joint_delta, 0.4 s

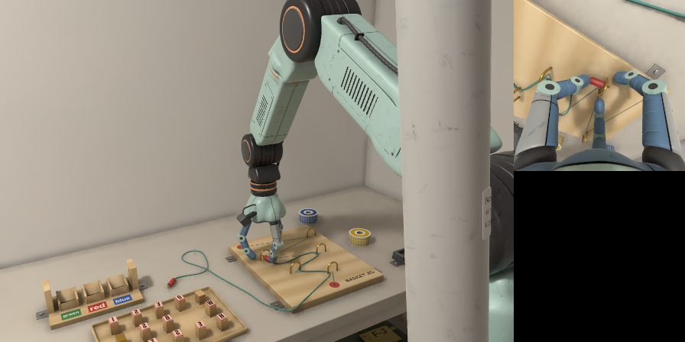R joints 19 47 90 3 40 -5, 494 -176 37, -6 1 -100, 96 -27 -6, 45, tips 0 -25 146, 29 17 147, -30 17 146. Torso joints 285. Base. Camera -174 483 548, 69 -65 -31, -69 -72 -2

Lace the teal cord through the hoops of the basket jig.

R497522447498530503501t500500500i500499499m500500500
